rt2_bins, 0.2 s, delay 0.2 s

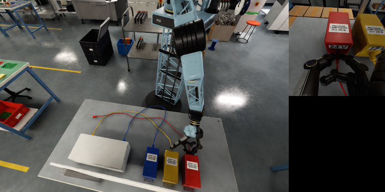R 602 534 865, 67 35 -66, 46 -89 0, 9, tips 0 -15 177, 30 127 155, 0 17 178, -30 -25 119. Base. Camera 947 442 1712, -48 -40 -78, -62 78 -2

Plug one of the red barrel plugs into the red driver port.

0 128 128 128 128 128 128 206 128 122 128 128 128 128 128 132 128 128 128 128 128 128 128
